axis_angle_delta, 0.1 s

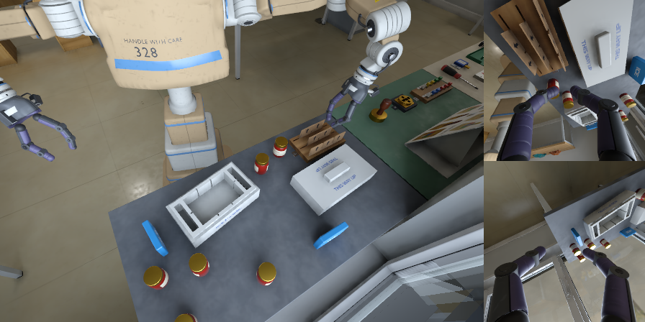R 415 -289 253, 39 39 -84, -4 91 41, 60, tips 0 -39 146, 0 38 146. L 376 511 191, 11 -33 -94, 99 3 11, 18, tips 0 17 146, 0 -17 147. Base. Camera 866 100 741, -56 12 -82, 19 98 2

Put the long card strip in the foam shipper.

right position: 0.8 -1.3 -1.2; rotation: -0.77 -0.55 0.32 9.4; gripper: 6.0; thumb: 0.0 0.0 0.0; index: 0.0 0.0 0.0
left position: -0.2 1.6 -1.4; rotation: -0.32 0.25 0.91 7.7; gripper: 1.8; index: 0.0 0.0 0.0
